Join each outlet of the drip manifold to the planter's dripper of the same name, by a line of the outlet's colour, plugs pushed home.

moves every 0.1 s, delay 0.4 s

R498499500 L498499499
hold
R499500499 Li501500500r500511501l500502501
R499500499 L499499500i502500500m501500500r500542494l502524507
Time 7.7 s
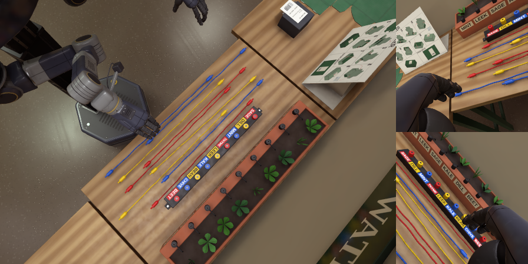C579 R457702300500600500589500455096t515488623i521606624m504606625r487607622l472604602e407697364 L497706407500600500411500545096t515512623i521394624m504394625r487393622l472396602e443703471

Lm502500500r502564467l506554496
Li502500500r503552448l507562468
Lr502525453l504539454
hold
Ll500499483
Lr500499497
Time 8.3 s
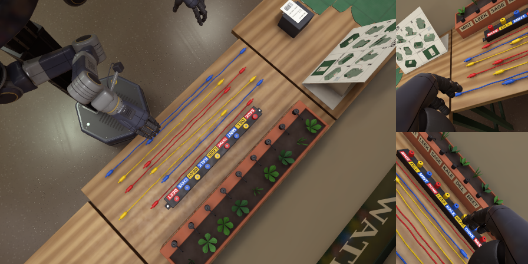C579 R457702300500600500589500455096t515488623i521606624m504606625r487607622l472604602e407697364 L497706407500600500411500545096t515512623i523394624m505394625r488449604l476436606e443703471

Lr500500498l501501497
Ri501500500r500489501l500498501 Lr500499499l501500499
Ri502500500m501500500r500458494l502476507 Ll501500499
Rm502500500r502436467l506446496
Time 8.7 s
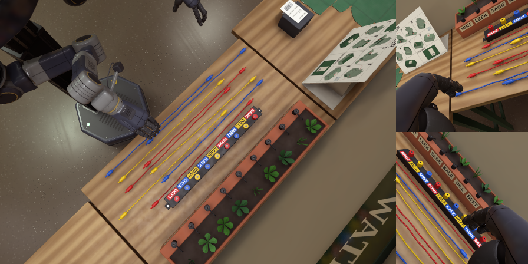C579 R457702300500600500589500455096t515488623i521606624m504606625r487607622l472604602e407697364 L497706407500600500411500545096t515512623i524395624m506394625r490461568l478461562e443703471

Rm502500500r503448447l507438468
Ri501500500r502475456l504461454
Rl502488462
hold
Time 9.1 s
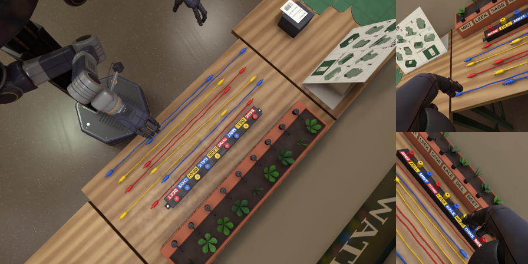C579 R457702300500600500589500455096t515488623i522605624m504606625r487579621l473590608e407697364 L497706407500600500411500545096t515512623i524395624m506394625r490460566l479461560e443703471

Rr500501495l501500494
R498499499r500500498l500500498
R499497497500500499500r500500498
R500494494500501497500r500500498e503501495
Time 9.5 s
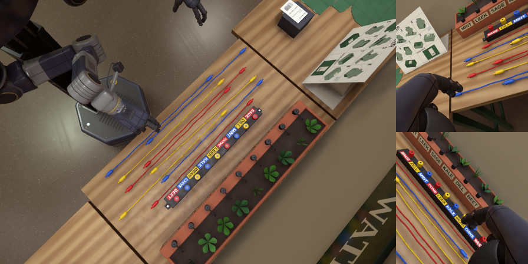C579 R457702300500600500589500455096t515488623i524605624m506606625r490539571l478539563e407697364 L497706407500600500411500545096t515512623i524395624m506394625r490460566l479461560e443703471

R502491491500502495500r500500498e505504490
R503487488500503494500e506503489
R503484485499503493500r500501499e508502484
R504480483499503491500e509502481
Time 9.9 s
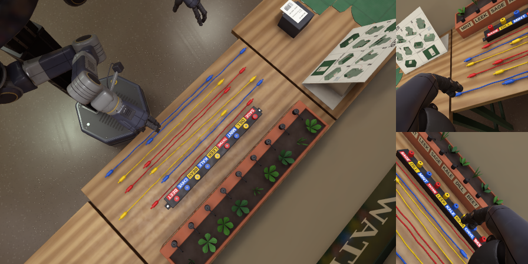C579 R457702299501600500589499455096t515488623i524605624m506606625r490539568l479539560e408697363 L497706407500600500411500545096t515512623i524395624m506394625r490460566l479461560e443703471

R504477480498504489500e509504478
R503473477498504488500e510504473
R502471476498504488500e510504470
R501468475497503487500e509505468
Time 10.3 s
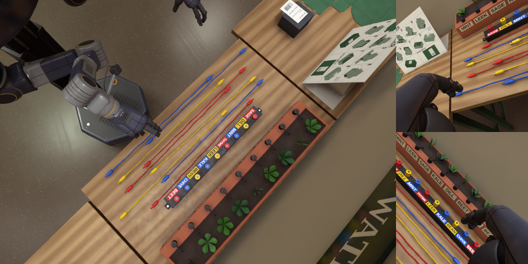C579 R459695294510599498587490451096t515488623i524605624m506606625r490540566l478539560e411698356 L497706407500600500411500545096t515512623i524395624m506394625r490460566l479461560e443704471

R500467475496503487500e508505463
R498466476495502487500e506507461
R497466478494501487500e503508458
R495467479494501488500e501506456
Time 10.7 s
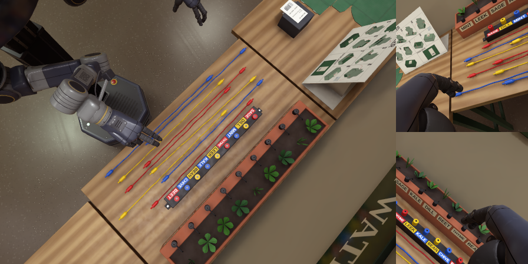C579 R462683283528596494580473447096t515488623i524605624m506606625r490540566l478539560e415700343 L497706407500600500411500545096t515512623i524395624m506394625r490460566l479461560e443703471

R494470481494500490500e498506453
R493473484494499491500e494507451
R493478486494498493500e489507449
R493484488494496496500e485507448
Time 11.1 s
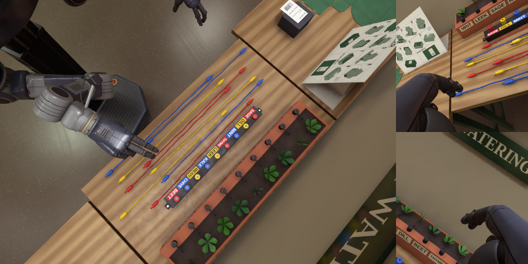C579 R462668273545588485572454448096t515488623i524605624m506606625r490540566l478539560e417702325 L497706407500600500411500545096t515512623i524395624m506394625r490460566l479461560e443704471

R493491490495496498500e480507448
R493498492496496500500e475508450
R493502494496497500500e471508453
R494503498497500499500e468507456
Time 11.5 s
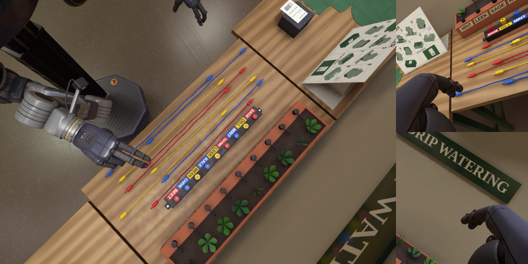C579 R460656266555580477567441455096t515488623i524605624m506606625r490540566l478539560e412705302 L497706407500600500411500545096t515512623i524395624m506394625r490460566l479461560e443704471

R497504503499503496500e467505461
R500507507499504495500e468505468
R502511508499504495500e468504472
R502510507499503494500e466500473
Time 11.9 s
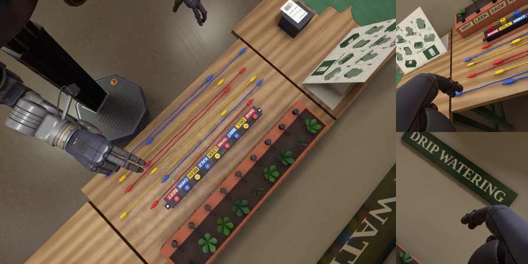C579 R458656263556579474569438462096t515488623i524605624m506606625r490540566l478539560e399708281 L497706407500600500411500545096t515512623i524395624m506394625r490460566l479461560e443704471

R499505504497504492500e464494473
R496497499494505490500e461486472
R493492496491504489500e460480474
R492493496490503490500e457477476
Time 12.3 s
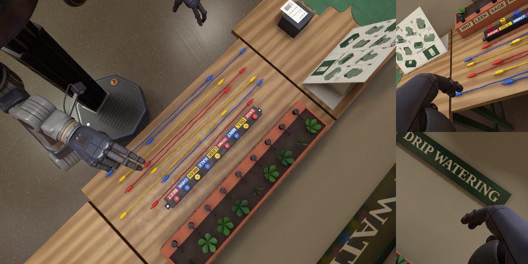C579 R459660265559574468562433459096t515488623i524605624m506606625r490540566l478539560e384709267 L497706407500600500411500545096t515512623i524395624m506394625r490460566l479461560e443704471

R493499497490501493500e458476481
R493507497491500495500e457476485
R493516496492499498500e458478489
R492523496494498500500e459477493
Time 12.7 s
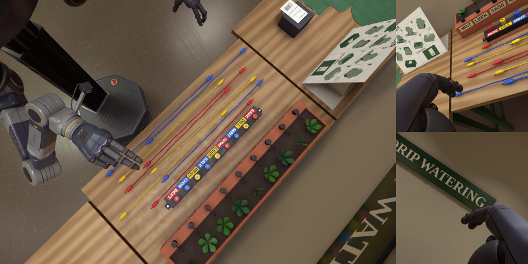C579 R457658264567560456548420463096t515488623i524605624m506606625r490540566l478539560e366701256 L497706407500600500411500545096t515512623i524395624m506394625r490460566l479461560e443704471

R491528495497497502500e460479496
R489532493499497504500e463479500
R487534492500497505500e465481502
R485535492502497506500e467482504
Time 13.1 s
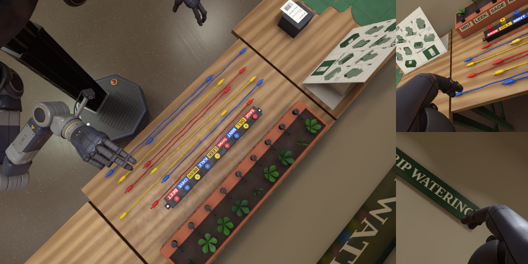C579 R455662262570550449544414475096t515488623i524605624m506606625r490540566l478539560e347690251 L497706406500600500411500545096t515512623i524395624m506394625r490460566l479461560e443704471

R484535493503498506500e471483505
R483533493504499506500e475483506
R483530493505500506500e479486506
R483527494505500506500e481489506
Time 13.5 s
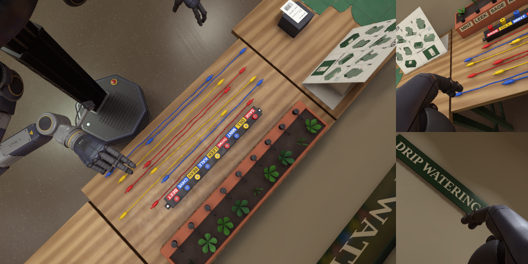C579 R450677259569554451550416478096t515488623i524605624m506606625r490540566l478539560e331682252 L497706406500600500411500545096t515512623i524395624m506394625r490460566l479461560e443703471

R484524495504500505500e484490506
R486519497503500504500e487491505
R489515498503500503500e491493504
R492511498503500502500e494494503
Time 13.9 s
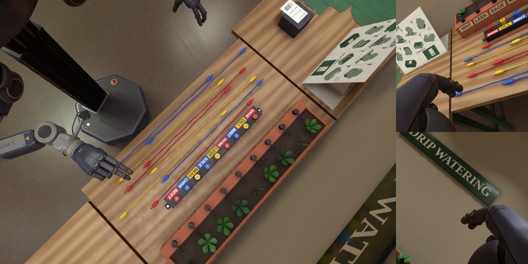C579 R443692256564563456557423474096t515488623i524605624m506606625r490540566l478539560e320676255 L497706406500600500411500545096t515512623i524395624m506394625r490460566l479461560e443703471

R495505499
R498501500500500501500
hold
hold
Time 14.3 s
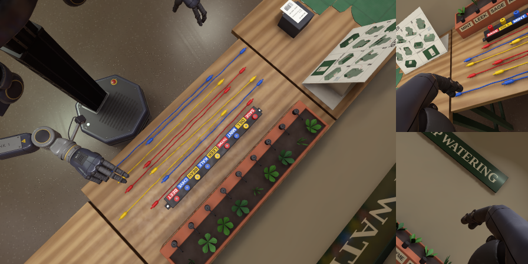C579 R437701255561568460561427470096t515488623i524605624m506606625r490540566l478539560e316673257 L497706406500600500411500545096t515512623i524395624m506394625r490460566l479461560e443703471

hold
hold
R498499501
R497499501
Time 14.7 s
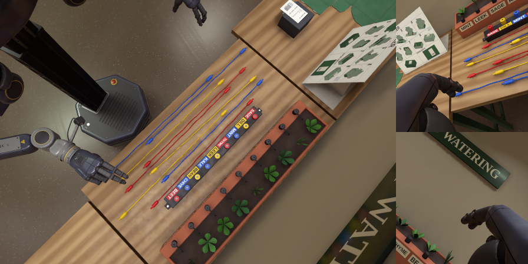C579 R437702255560569460562428469096t515488623i524605624m506606625r490540566l478539560e315673258 L497706406500600500411500545096t515512623i524395624m506394625r490460566l479461560e443703471

hold
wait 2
Rt500507501i500489501m500493500 L499500498496503500500t500493501i500510501m500508500
Rt500512501i500485501m500488500 L499501496492507501500t500488501i500515501m500512500
Rt500512501i500487500m500488500 L499501497486512500500t500488501i500514500m500512500
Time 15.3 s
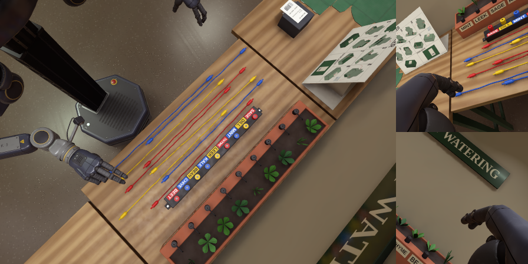C579 R436702255560569460562428469096t515488623i524605624m506606625r490540566l478539560e315673258 L497706406500600500411500545096t515512623i524395624m506394625r490460566l479461560e443703471

Rt500513500i500489500m500488500 L499501498481514498500t500487500i500511500m500512500
R499499501t500512500i500488500m500488500 L498502498480514494500t500487500i500512500m500512500
Rt500513500i500487500m500488500 L498503497480512489500t500487500i500513500m500512500
Rt500513500i500488500m500488500 L497503496481508484500t500487500i500512500m500512500
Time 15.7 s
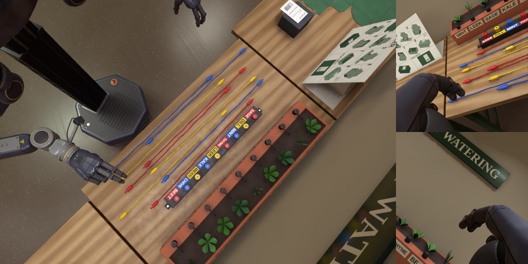C579 R436702255560569460562428469080t515498624i524591625m506596625r490540566l478539560e315673258 L497706404499599488416505554080t515502624i524409625m506405625r490460566l479461560e441709471

Rt500511500i500488500m500488500 L496502496482504480500t500489500i500512500m500512500
Rt500510500i500488500m500488500 L495502495486500478500t500490500i500512500m500512500e466544479
Rt500509500i500495500m500488500 L495503493491495477500t500491500i500505500m500512500e466539476
Rt500509500i500495500m500495500 L496503490499490479500t500491500i500505500m500505500
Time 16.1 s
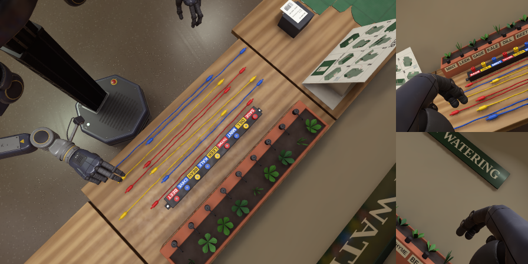C579 R436702255560569460562428469051t515513624i524577625m506581625r490540566l478539560e315672258 L497707402509590458430536562051t515487624i524423625m506419625r490460566l479461560e431728467

Rt500503500m500495500 L496501488507486484500t500497500m500505500
Rt500504500 L497499487513485495500t500496500
Rt500503499i500497499m500496499 L499497489516486505500t501493499i499504499m500505499r500500499l500500499
Rt501512497i499494498m500493498r500500498l501500498 L501497490513490508500t500498500i500500499m500501500r501500500l500500499
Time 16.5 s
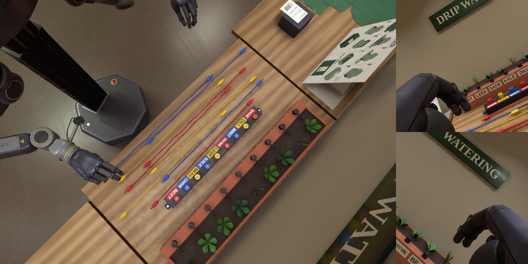C579 R436702255560569460562428469028t515525624i524567626m506568625r490540566l478539560e315672258 L496708399540576449443565551027t515475624i524433625m506433625r490460566l479461560e416745457

Rt500501500i500501500m501500500r500499500l501500500 L501498490508494506500i500499500r500501500l500501500
Rm500502501r500500501 L500499494r500500501l500500501
Rm500503501r500500501l500500501 L499499499501499501500
L498499501500500501500
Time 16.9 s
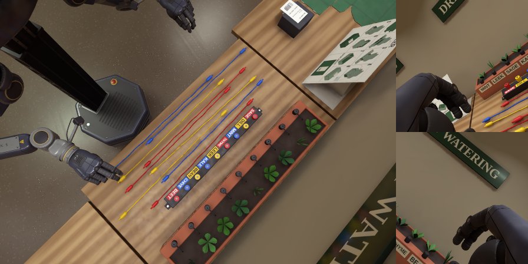C579 R436702255560569460562428469017t515530624i523562625m506563625r490540566l479539559e315673258 L496708394547584474433554552017t516469624i523437625m506436625r490460566l479461559e425740458

hold
Lr500500499
hold
hold
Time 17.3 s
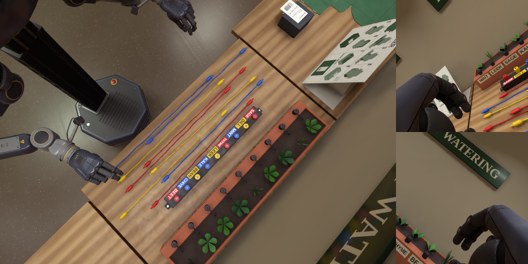C579 R436702255560569460562428469021t515529624i524565625m506565625r490540566l479539560e315673258 L496707392545586478430550552021t515471624i524435625m506435625r490460567l478461560e429737458

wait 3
Re501509499
Re497528497
Re498542497
Re500546500 L498499501
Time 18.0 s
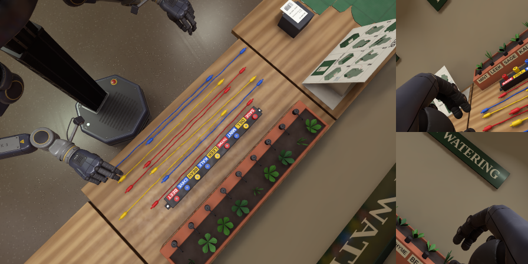C579 R436702255560569460562428469021t515529624i524565625m506565625r490540566l479539560e315673258 L496708392545586477430550552021t515471624i524435625m506435625r490460566l478461560e429737458

Re502545502
Re506546505
Re508547507
Re511546510
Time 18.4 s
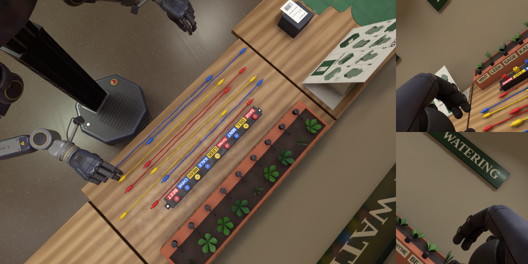C579 R436702255560569460562428469021t515529624i524565625m506565625r490540566l479539560e314688257 L496708392545586477430550552021t515471624i524435625m506435625r490460566l478461560e429737458

Re513545512
Re516543515
Re518541517
Re519539519
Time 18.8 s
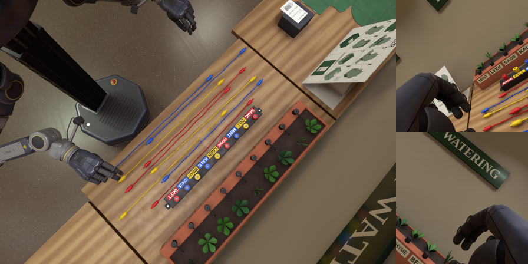C579 R436702255560569460562428469021t515529624i524565625m506565625r490540566l479539560e317709260 L496707393545586477430550552021t515471624i524435625m506435625r490460566l478461560e429737459

Re522537521
Re524534522
Re525531523
Re525527523
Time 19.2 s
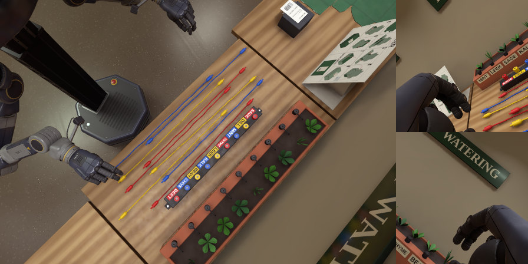C579 R436702255560569460562428469021t515529624i524565625m506565625r490540566l479539560e324727268 L496707393545586477430550552021t515471624i524435625m506435625r490460566l478461560e429737458

Re525523524
R499499500e525520524
Re525517523
Re522513521
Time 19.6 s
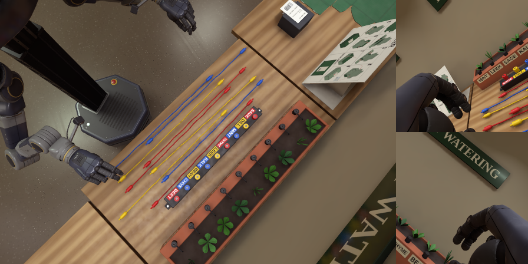C579 R436702255560569460562428469021t515529624i524565625m506565625r490540566l479539560e335741278 L496707393545586477430550552021t515471624i524435625m506435625r490460566l478461560e429737459

hold
hold
hold
hold
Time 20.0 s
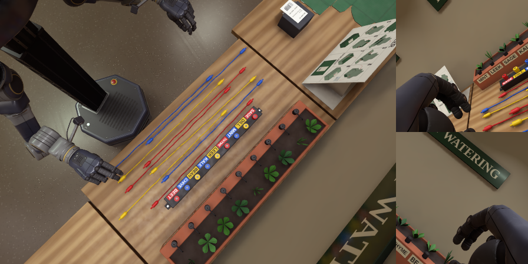C579 R436702255560569460562428469021t515529624i524565625m506565625r490540566l479539560e345749288 L496707393545586477430550552021t515471624i524435625m506435625r490460566l478461560e429737458

hold
B502500497
B508498486
B518495470
B529492454
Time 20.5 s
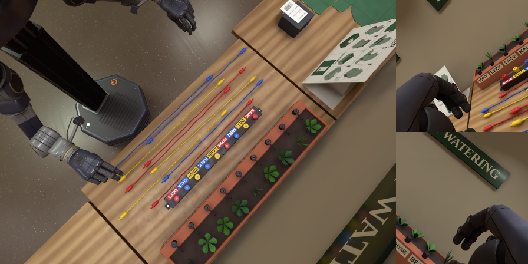C579 R436702255560569460562428469021t515529624i524565625m506565625r490540566l479539560e346749288 L496707393545586477430550552021t515471624i524435625m506435625r490460566l478461560e429737458

B536490443
B539489438
B538490438
B533491444
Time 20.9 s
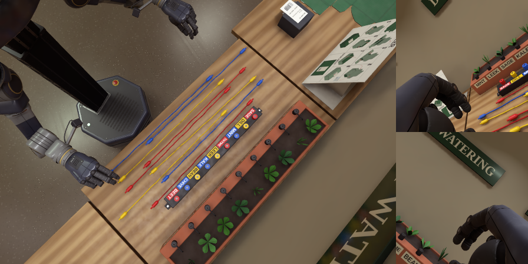C579 R431701247558569456560428466021t515529624i524565625m506565625r490540566l479539560e343749284 L500707381544586474434550556021t515471624i524435625m506435625r490460566l478461560e441737446

B526493456
B517495472
B507498488
hold
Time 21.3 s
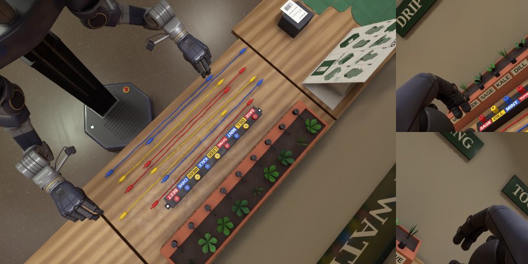C579 R418702220548569446553428454021t515529624i524565625m506565625r490540566l479539560e337749275 L511708338538587467446549568021t515471624i524435625m506435625r490460566l478461560e463737416

hold
hold
hold
hold
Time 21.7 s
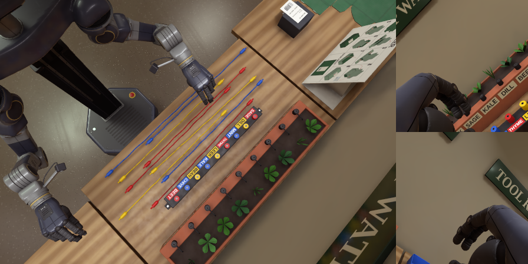C579 R410702211544569443549428451021t515529624i524565625m506565625r490540566l479539560e335749272 L511708322535586464451550571021t515471624i524435625m506435625r490460566l478461560e468737407

L499500499
hold
hold
hold
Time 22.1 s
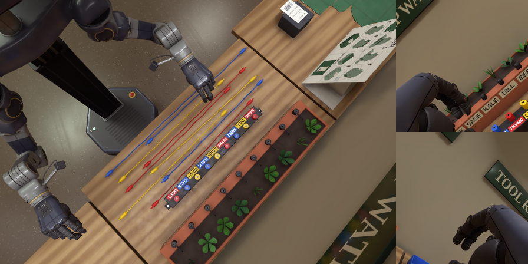C579 R411702212544569443549428451021t515529624i524565625m506565625r490540566l479539560e335749272 L511708323535586464451550571021t515471624i524435625m506435625r490460566l478461560e468737407

L499500500
R499505500e500505500 L499505500e500505499
R499513500e500513500 L499513500e501513500
R499519501e500519500 L499519501e500519500
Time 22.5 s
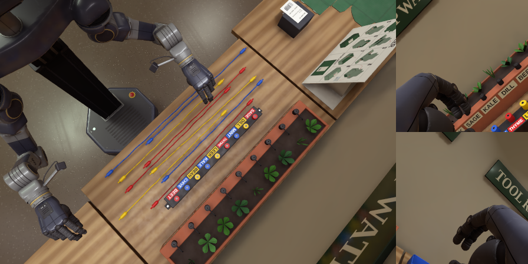C579 R411702212544569443549428451021t515529624i524565625m506565625r490540566l479539560e335749272 L511708323536586464451550571021t515471624i524435625m506435625r490460566l478461560e468737407

R500520501e500521500 L499520501e500521500
R499517501e501518497 L499516501e502518500
R499510501e500511497 L499509501e503511500
hold
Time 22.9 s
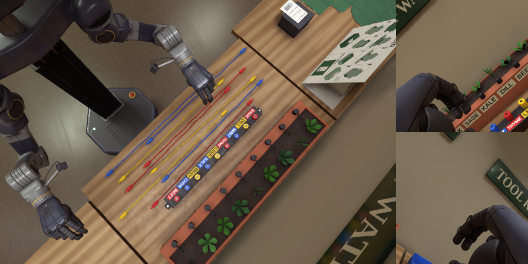C579 R411706212544569443549428451021t515529624i524565625m506565625r490540566l479539560e335755273 L511712323535586464451550571021t515471624i524435625m506435625r490460566l478461560e468743407

hold
hold
hold
R499500500 L500500500
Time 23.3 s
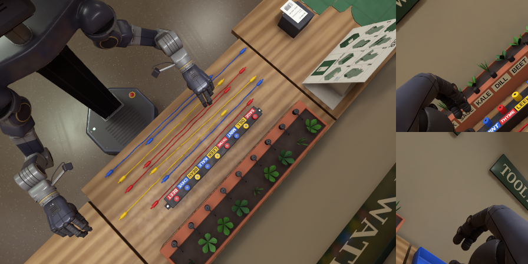C579 R411712212544569443549428451021t515529624i524565625m506565625r490540566l479539560e335760272 L511718323536586464451550571021t515471624i524435625m506435625r490460566l478461560e469748407

R498504504501498500500 L500503505500499499500
R497509511503494499500 L500507514499497497500
R496513515507489499500 L500510520498493494500
R496516515513484501500 L500512522499489492500
